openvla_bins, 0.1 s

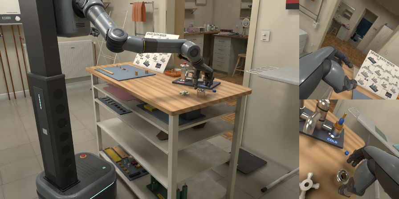R 277 -75 1325, 0 94 33, 85 -18 50, 66, tips 17 5 123, 27 88 124, 6 88 125, -13 40 67. L -419 -544 2074, 83 49 -27, -46 30 -84, 19, tips 17 -22 124, 26 -71 125, 6 -44 75, -13 -40 67. Base. Camera 1288, -1 -94 -34

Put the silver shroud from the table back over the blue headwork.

128 135 130 127 127 128 146 128 129 128 128 127 128 128 127 128 128 128 128 128 128 128 128 128 128 51 128 128 128 128 128 128 128 128 128 128 128 128 128 128 128
